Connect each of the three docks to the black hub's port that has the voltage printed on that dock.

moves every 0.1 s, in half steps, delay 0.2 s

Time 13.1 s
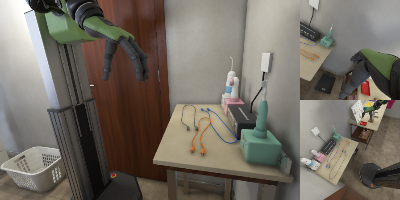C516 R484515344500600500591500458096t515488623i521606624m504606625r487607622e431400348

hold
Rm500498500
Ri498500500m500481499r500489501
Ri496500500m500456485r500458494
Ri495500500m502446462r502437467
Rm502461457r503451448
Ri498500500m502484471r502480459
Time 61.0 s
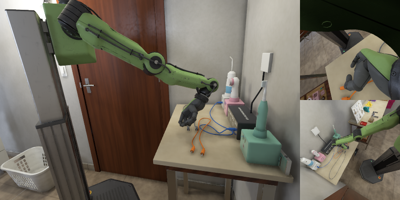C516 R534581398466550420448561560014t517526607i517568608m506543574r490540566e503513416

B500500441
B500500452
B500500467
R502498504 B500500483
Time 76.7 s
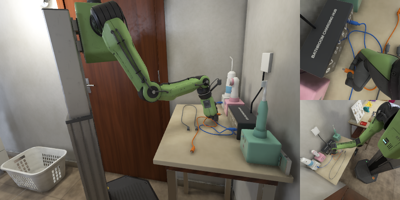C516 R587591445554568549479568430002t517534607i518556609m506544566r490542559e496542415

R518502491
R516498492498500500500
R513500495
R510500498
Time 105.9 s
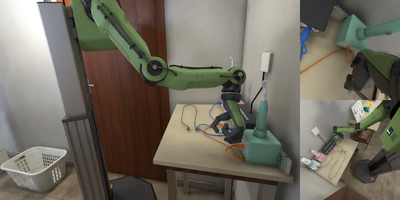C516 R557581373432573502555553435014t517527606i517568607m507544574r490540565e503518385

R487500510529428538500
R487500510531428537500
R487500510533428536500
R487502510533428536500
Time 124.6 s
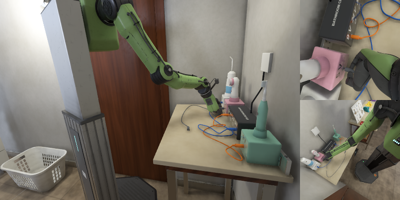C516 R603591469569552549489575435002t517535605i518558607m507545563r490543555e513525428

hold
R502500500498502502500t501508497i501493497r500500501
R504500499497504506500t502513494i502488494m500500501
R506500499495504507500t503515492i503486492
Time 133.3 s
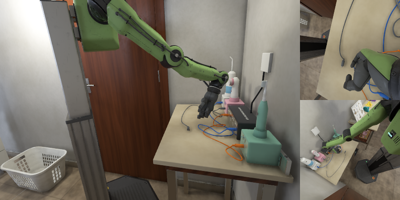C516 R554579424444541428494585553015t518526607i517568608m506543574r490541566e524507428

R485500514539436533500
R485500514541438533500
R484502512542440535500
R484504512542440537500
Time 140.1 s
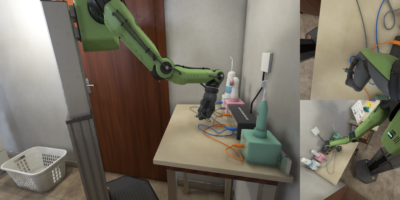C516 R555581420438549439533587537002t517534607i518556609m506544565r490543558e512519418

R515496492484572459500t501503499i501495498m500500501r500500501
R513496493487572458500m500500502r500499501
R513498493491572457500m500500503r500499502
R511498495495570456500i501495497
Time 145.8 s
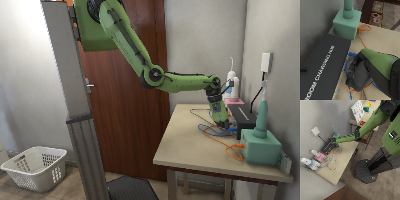C516 R587591415549581532471550419001t516534607i518555609m507545562r490543556e501526403

R519504493500494498500t503520488i504482486
R523504492500496500500t504524485i505479483
R525506494t504524484i505478482
R527506493500494500500
R529506493
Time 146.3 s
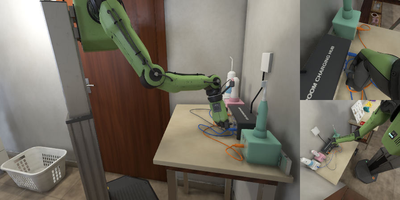C516 R587591415549581531469550419001t516534607i519555609m507545562r490543556e502525404

R532506494
R533506494
hold
hold
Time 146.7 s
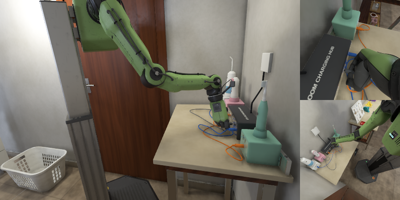C516 R587591415549582531467550420001t516534607i518555610m507545562r490543556e503525404

R535506493500492500500t505527481i506476479
R537506493t506527480i507476478
R540506494
hold
R540506494
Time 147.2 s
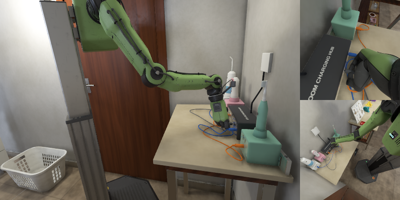C516 R587591415549582530466549420001t515534607i518555610m507545562r490543556e504524405

hold
hold
R542506494500490500500t506528478i507474475
R544506493t506529478
R544506493502490500500t507529478
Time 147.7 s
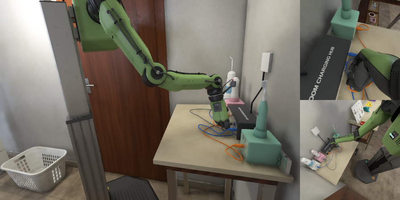C516 R588591415549582530465550421001t515534607i518555610m507545562r490543556e504524405

R541506492
R539506492501488498500
hold
hold
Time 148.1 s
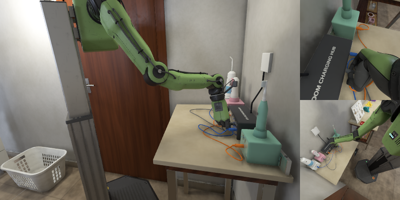C516 R589591415548583529463549421000t515535606i518555610m507545562r490543556e506523406

R541506490
R543506489
R545506489
hold
R545506489
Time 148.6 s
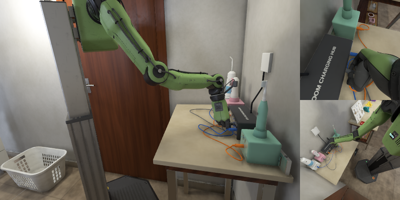C516 R589591415548583529464549421000t514536606i518556610m507545562r490543556e506523406

hold
R508508492500500502500
hold
hold
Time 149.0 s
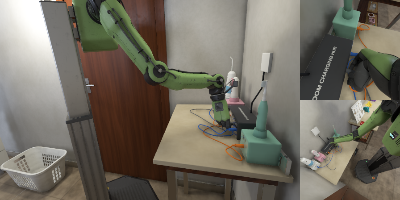C516 R589591415548583529463549421000t513536606i518556610m507545562r490543556e507523406

hold
hold
Rt507525483i506476479
R506510492t503511494i503488493
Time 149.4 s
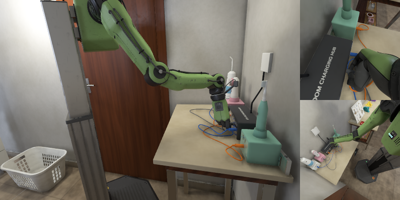C516 R589591415547583529462549421000t514536606i518555610m507545562r490543556e506523406

Rt500499500i500500501
R505510495t500498500i500502500
R505510495t501497499i500504499
R503508495t500497499i499505499
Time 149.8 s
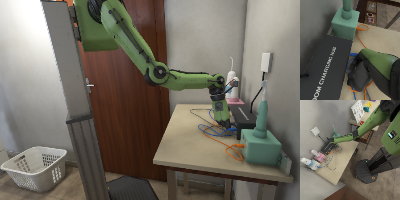C516 R589591415547583529462549421001t513534607i518555611m507545562r490543556e506523406

R497504495500496500500t502491500i499514498m500499504r500498504
R490498492t501485501i497524496m500498507r500499505
R479486491498496500500t500486501i497529494m500498507r500499505
R465476484498494499500t500493500i497528494m500500506r500499505
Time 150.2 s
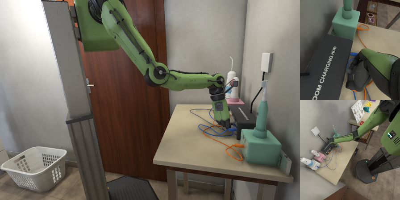C516 R589591416547583529463549421010t514527607i518558609m507544565r490542558e505524406

R455472486498490492500t502498499i498523495m500500505r500499505
R455474503502486485500
R451462519504480476500i500500503m500500502
R441450529505476472500i500490505
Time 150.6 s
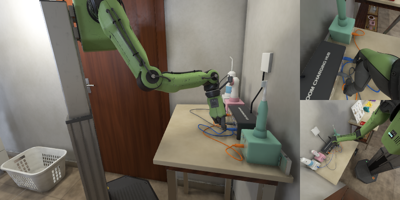C516 R582585413549582530468549419034t515517607i515588602m507543573r490541565e498527401

R428452535510476475500i501488504
R426460535511480479500i501492502
R441478529511486487500
R464494521507492494500
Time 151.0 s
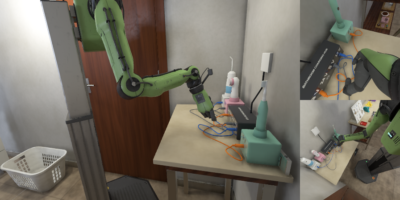C516 R569575419557570543492557418030t516517607i516579607m507543574r490541566e479531391

R483500515
hold
R498502500
hold
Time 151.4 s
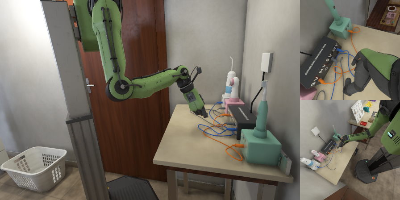C516 R562572423558566549498560420029t516517607i516577607m507543574r490541566e469531388

hold
hold
hold
hold
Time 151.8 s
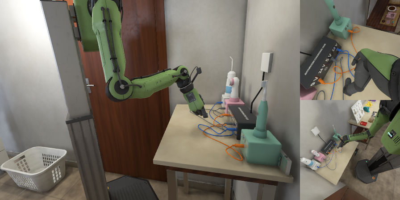C516 R562573423558566549498560420029t516517607i516577607m507543574r490541566e469531388

hold
hold
hold
hold
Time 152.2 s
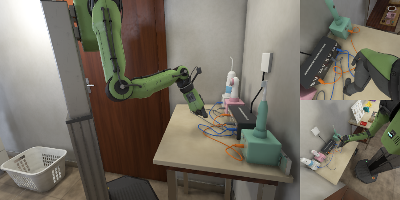C516 R562573423558566549498560420029t516517607i516577607m507543574r490541566e469531388

hold
hold
hold
hold
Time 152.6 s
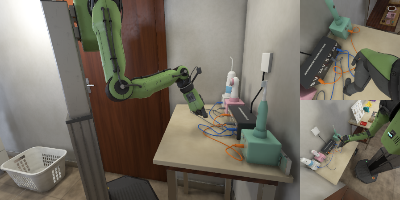C516 R562573423558566549498560420029t516517607i516577607m507543574r490541566e469531388

done
